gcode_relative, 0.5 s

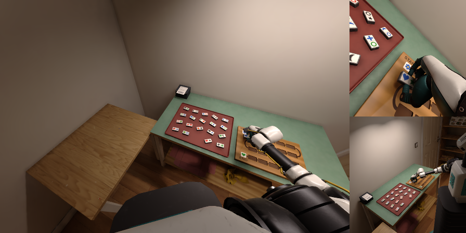R 368 -588 56, -1 0 -100, 87 -49 -1, 13, tips 17 27 106, 18 66 108, 6 45 63, -10 42 56, -22 42 50. Base. Camera 68 -22 744, 65 -14 -75, -21 -98 0

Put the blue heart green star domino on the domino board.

G91 G1 X-0.6 Y-0.1 Z0.3 A0.1 B-0.1 C0.0 S0.0
M100 (base) -22.0 -75.1 -4.4
